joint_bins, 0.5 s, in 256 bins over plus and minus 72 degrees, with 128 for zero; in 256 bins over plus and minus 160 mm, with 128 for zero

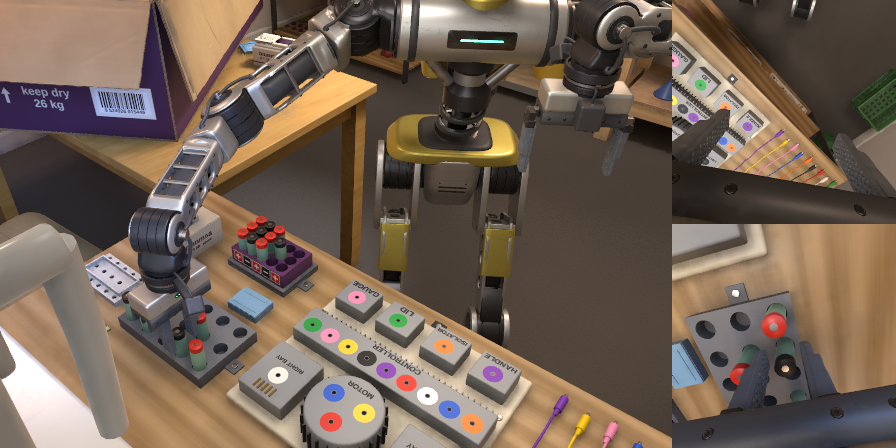R joints 61 44 -51 45 -116 88 -61, 538 -463 68, 0 0 -100, 82 -57 0, 34. L joints 111 33 -89 105 111 -97 74, 392 99 322, 0 0 -100, 0 100 0, 110. Torso joints 419. Base. Camera 1165 -178 797, -79 -5 -62, -8 100 1

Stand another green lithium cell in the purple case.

128 128 128 128 128 128 128 34 128 128 128 128 128 128 128 255 128 128 128 128
